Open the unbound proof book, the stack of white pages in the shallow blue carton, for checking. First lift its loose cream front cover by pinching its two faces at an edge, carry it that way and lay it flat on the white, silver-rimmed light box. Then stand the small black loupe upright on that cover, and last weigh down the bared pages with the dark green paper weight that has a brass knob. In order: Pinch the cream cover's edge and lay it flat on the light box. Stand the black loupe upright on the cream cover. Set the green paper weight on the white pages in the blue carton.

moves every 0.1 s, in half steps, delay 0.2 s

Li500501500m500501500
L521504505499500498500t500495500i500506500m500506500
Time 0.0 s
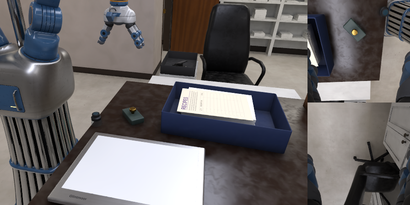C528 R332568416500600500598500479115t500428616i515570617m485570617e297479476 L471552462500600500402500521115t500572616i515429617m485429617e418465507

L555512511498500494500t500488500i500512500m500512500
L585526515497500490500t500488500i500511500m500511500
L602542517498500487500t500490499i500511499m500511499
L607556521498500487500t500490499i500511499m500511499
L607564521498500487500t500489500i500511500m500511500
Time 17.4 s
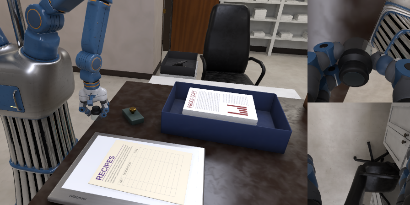C528 R331569416500600500598500479115t500428616i515570617m485570617e297479476 L442623461499600508401500486029t500525614i517473617m483475617e451497482

hold
hold
L519494471500506500500i496517492
L537488443500512500500
L551486421500516500500
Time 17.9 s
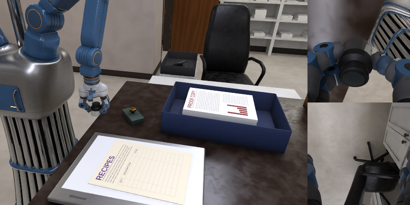C528 R332569416500600500598500479115t500428616i515570617m485570617e297479476 L443620460499600508401500486029t500525614i517473617m483475617e450494484

L558486410500518500500i495518492m504515493
L562488402500520500500
L564490398500520500500
L566494397500520500500
L566498397499522498500
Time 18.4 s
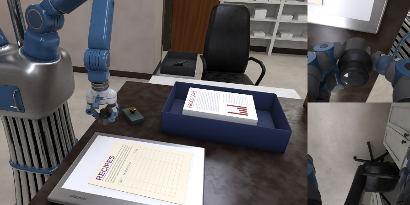C528 R332569416500600500598500479115t500428616i515570617m485570617e297479476 L457616439500600509400500501029t500525614i517473617m483475617e454501482

L566502397499522498500i494518492m505515493
L566506397499520498500
L562516405499518498500
L554524418499516498500
L542532435499512498500t500484492i493518491m506515493
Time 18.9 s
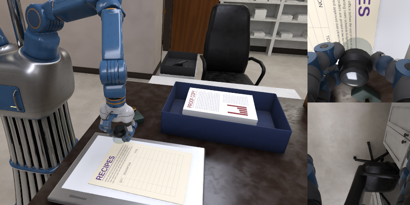C528 R332569416500600500598500479115t500428616i515570617m485570617e297479476 L473616414501600509402499519029t500525614i517474617m483475617e457521469

L530534453
L520532473
L512524486
L505512494
L502502499499502498500
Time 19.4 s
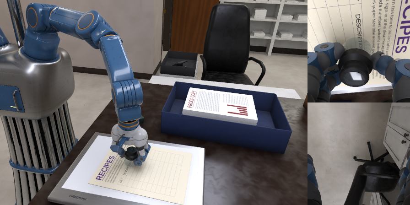C528 R332569416500600500598500479115t500428616i515570617m485570617e297479476 L484625395501600509404499529029t500525615i516474617m483475617e450544455

hold
Li492518491m507515493
Lt500487494i497514493m503512495
Lt500496498i498505498m502504498
L501498502t500501500i500499500m500499500
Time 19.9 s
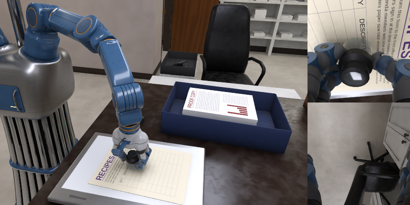C528 R332569416500600500598500479115t500428616i515570617m485570617e297479476 L485626394502600508404500530029t500526615i516474617m483475617e449546454

L501496502t500501500
L500494500t500501500i499498500m500498500
L500486500t500502500i499498500m501498500
L500474503500498500500t500506500i499494500m501494500
L499454516500496500500t500513500i498488500m502487500
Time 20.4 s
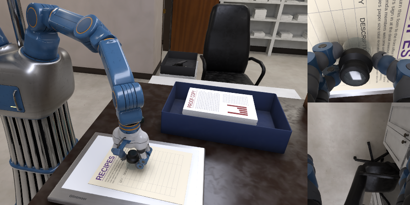C528 R332569416500600500598500479115t500428616i515570617m485570617e297479476 L485626394502600508404500530033t500528615i517472618m483473617e449546454

L498438534498492501500t500517500i499484499m501483500
L496434562496482501500t500519500i499482499m501481500
L495440591494472502500t500515500i500485500m500484500
L490454609494468502500t500510500
L489468617494468502500
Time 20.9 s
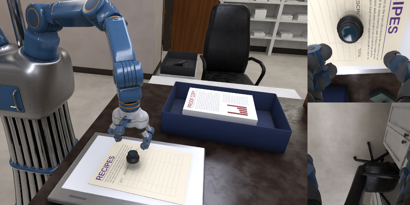C528 R332569416500600500598500479115t500428616i515570617m485570617e297479476 L484612404502600506402501520069t500546616i516455617m484455618e456529464

L491480620491466501500
L491488623491466501500
L491496623493468500500
L490502621494468499500
L490510621494466499500
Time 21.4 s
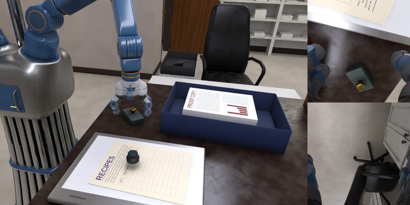C528 R332569416500600500598500479115t500428616i515570617m485570617e297479476 L482605436501600499401500488083t500553616i516448618m484448617e458503490

L490516619493468500500
L492524608494470499500
L493530592496474498500
L494534566497482500500
L496534542498490501500
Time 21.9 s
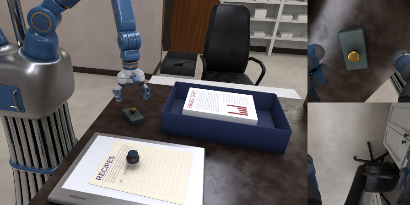C528 R331569416500600500598500479115t500428616i515570617m485570617e297479476 L479609468503600493409500459084t500554616i516448618m484448617e453491505

L498522521500494500500
hold
L500500500
hold
L500502500t500497500i500502500m500503500
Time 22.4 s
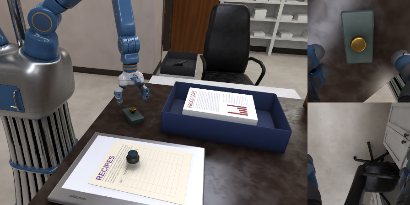C528 R332569416500600500598500479115t500428616i515570617m485570617e297479476 L479615476504600492412500452084t500554616i516448618m484447617e454492508

L500522497t500494500i500504500m500505500
L502542496e519530476
L501554494t500494500i500504500m500505500e524538468
L502556493t500495500i500505500m500505500e524542468
L502550496t500495500m500505500e520538473
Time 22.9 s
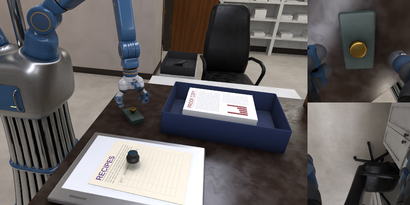C528 R331569416500600500598500479115t500428616i515570617m485570617e297479476 L479621475504600492412500453075t500549616i516451618m484451617e456496505

L502542499t500495500i500505500m500505500e515532477
L502530499t500495500i500505500m500505500e510524480
L502518499t500495500i500505500m500505500e505514486
L500508500t500495500i500505500m500505500
L500502500t500495500i500505500m500505500
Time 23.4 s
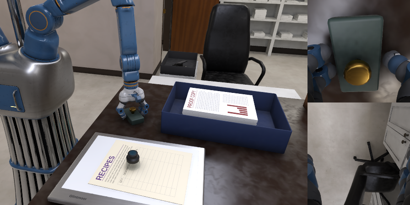C528 R332569416500600500598500479115t500428616i515570617m485570617e297478476 L479633474504600493412500453062t500542616i516457618m484458617e461505498

Lt500501500i500505500m501500500
Lt500496499i500503499m500503499
Lt500488497i500509498m500510498
Lt500480493i500515496m500516496
Lt500479492i500517495m500517495
Lt500479492i500518495m500518495
hold
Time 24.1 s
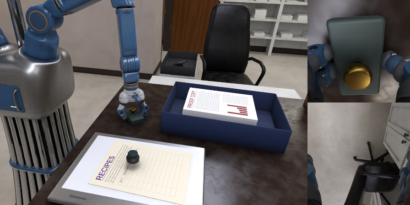C528 R332569416500600500598500479115t500428616i515570617m485570617e297479476 L479634474504600493412500453055t500538615i516461617m484461617e462506497

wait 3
L501494502
L501490502
L500482500
L497472500
L498460501
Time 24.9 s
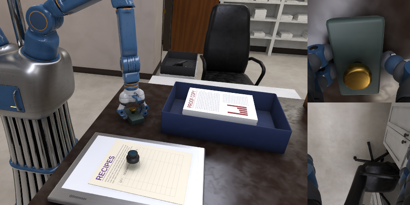C528 R332569416500600500598500479115t500428616i515570617m485570617e297479476 L480634474504600493412500453054t500537615i515461617m484461617e462506498

L498452501
L498440501
L497442502
L498452501
L496464501
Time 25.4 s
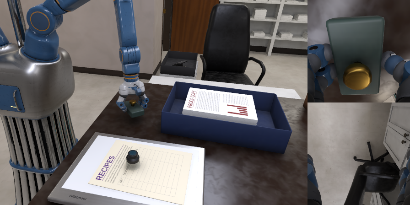C528 R332569416500600500598500479115t500428616i515570617m485570617e297479476 L480623474504600493412500453054t500537615i515461617m484461617e458499503

L498478501
L500488500
hold
hold
L504482502499498498500
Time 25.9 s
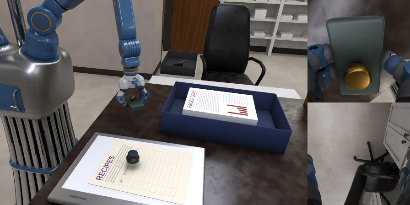C528 R332569416500600500598500479115t500428616i515570617m485570617e297479476 L480618474504600493412500453054t500537615i515461617m484461617e456495506

L510470503497494500500
L518462501497490500500
L526458501496486498500
L538456502496482495500
L551454502496480495500
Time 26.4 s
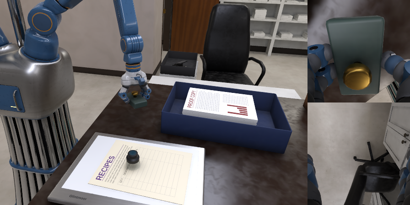C528 R332569416500600500598500479115t500428616i515570617m485570617e297479476 L483613474505599491415500448054t500537615i515461617m484461617e454493508

L563454501495478496500
L574456503495474496500
L587460503494470495500
L596464502494468492500
L600470501495468494500e521530492
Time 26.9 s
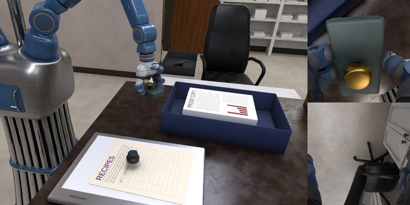C528 R332569416500600500598500479115t500428616i515570617m485570617e297479476 L497604474510599489426500433054t500537615i515461617m484461617e453491513

L603472499495468494500e528538487
L604478500496468491500e529544486
L606482502495468489500e530548483
L598488502496470491500e532556479
L592492500497472490500e533564484
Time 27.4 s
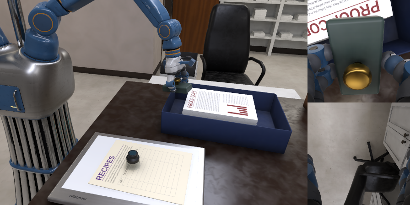C528 R332569416500600500598500479115t500428616i515570617m485570617e297479476 L528599474520597489453500412054t500537615i515461617m484461617e460501512

L580498498499474491500
L570500498499478491500
L560502498500484493500
L549506499499490496500e516572481
L534510500
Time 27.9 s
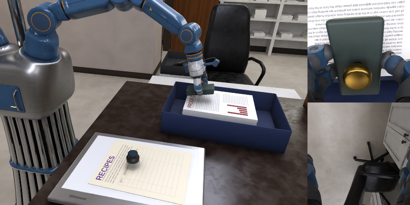C528 R332569416500600500598500479115t500428616i515570617m485570617e297479476 L551601473528596492475500403054t500537615i515461617m484461617e468519506

L523510501500498497500
L514506499
L509504499
L503504500
L498506501
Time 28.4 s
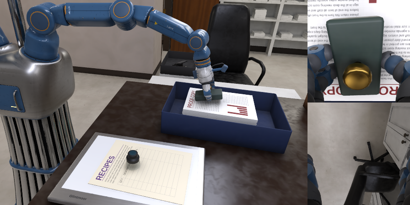C528 R332569416500600500598500479115t500428616i515570617m485570617e297479476 L559606473529595493478500402054t500537615i515461617m484461617e470537501

L500502503
hold
hold
Lt500480493i502518495m502518496
L501500502t500484495i501514496m502514497
L501498502t500494499i500505499m501505499
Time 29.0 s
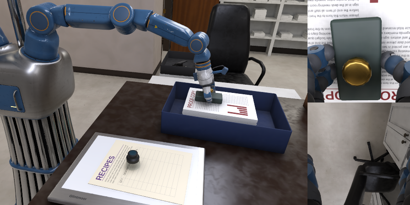C528 R332569416500600500598500479115t500428616i515570617m485570617e297479476 L559608473529595494478500402054t500537615i515461617m483461617e470540499

L498496501t500500499i500499500m499500500
L498494501t500501499i499498500m499499500
L498492501t500501500i500498500m499498500
L498486501t500501500i500497500m500498500
L498476501t500505500i500494500m500494500
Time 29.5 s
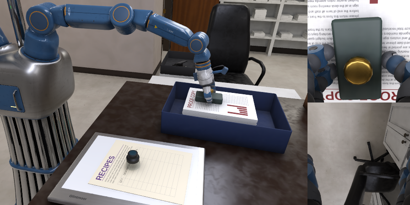C528 R332569416500600500598500479115t500428616i515570617m485570617e297479476 L559608473530595494478500402058t500540615i515460618m483460617e470540499

L492458503t500512500i500489500m501489500
L484438505t500515500i500486500m501486500
L466420508i500490500
L449414512t500507500
L438424513m501497500
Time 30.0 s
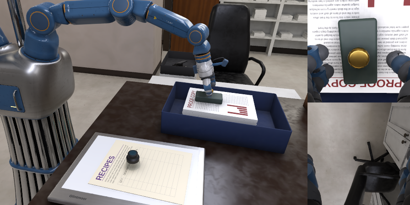C528 R332569416500600500598500479115t500428616i515570617m485570617e297479476 L558598473530595493478500402077t500550616i515451618m484451617e470530502

L436442514
L444460511
L459472508
L478486504
L491496501
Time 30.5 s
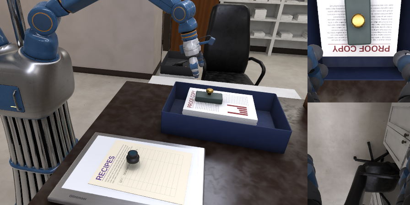C528 R331569416500600500598500479115t500428616i515570617m485570617e297479476 L544581476531595493478500402089t500556616i515445618m485445617e460502512

hold
hold
hold
hold
hold
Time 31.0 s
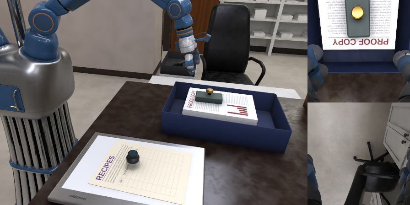C528 R332569416500600500598500479115t500428616i515570617m485570617e297479476 L539578477530595493478500402089t500557616i515445618m485445617e458498512

hold
hold
hold
hold
hold
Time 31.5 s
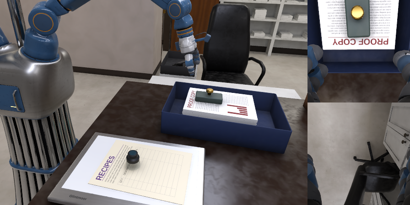C528 R332569416500600500598500479115t500428616i515570617m485570617e297479476 L539578477530595493478500402089t500557616i515445618m485445617e458498512

hold
hold
hold
hold
hold
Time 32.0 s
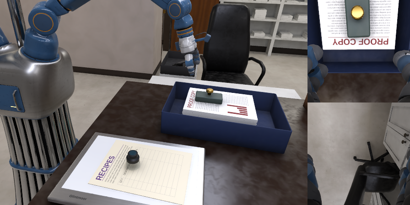C528 R332569416500600500598500479115t500428616i515570617m485570617e297479476 L539578477530595493478500402089t500557616i515445618m485445617e458498512

done
